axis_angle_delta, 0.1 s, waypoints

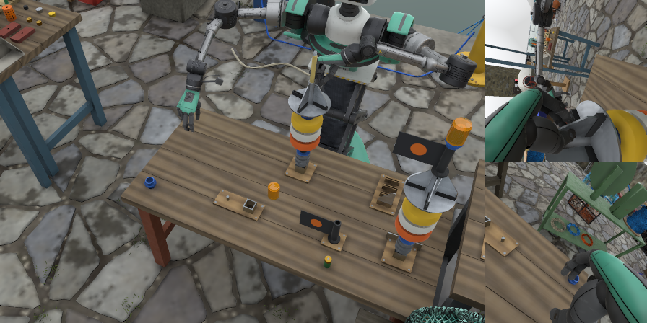R 612 -420 251, 0 1 -100, 100 9 0, 54, tips 15 12 125, 24 81 125, 6 82 126, -10 40 66, -22 39 59. L 421 8 457, 53 -21 -82, 27 96 -7, 0, tips 15 -40 124, 24 -53 125, 6 -53 125, -10 -43 56, -22 -42 51. Base. Camera 1692 352 1523, -58 -30 -76, -44 90 -2

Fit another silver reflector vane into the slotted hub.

right position: 0.0 0.0 0.0; gripper: 5.4; thumb: 0.0 0.0 0.0; index: 0.0 0.0 0.0; middle: 0.0 0.0 0.0; ring: 0.0 -0.1 -0.1; little: 0.1 0.0 -0.1
left position: 0.8 1.5 0.0; rotation: 0.01 0.02 -1.00 25.0; thumb: 0.1 -1.3 -0.5; index: -0.2 0.8 -0.3; middle: -0.1 0.6 -0.3; ring: 0.0 0.0 0.0; little: 0.0 0.0 0.0
base: 0.0 0.0 0.0
